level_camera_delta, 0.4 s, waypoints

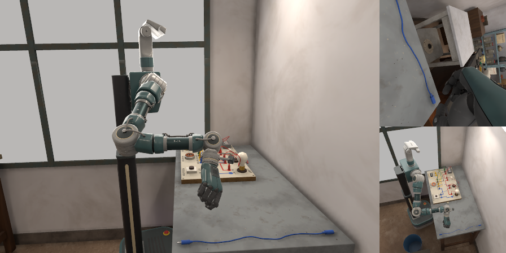R 36 426 670, -48 87 -12, 36 8 -93, 10, tips 17 29 106, 18 65 108, 7 44 74, -10 40 66, -21 39 60. Base. Camera 1323, 0 22 98, 100 2 0

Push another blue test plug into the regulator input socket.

R445554444488529525499t500500500i500500500m500500500r500500500l500500500 B500500500
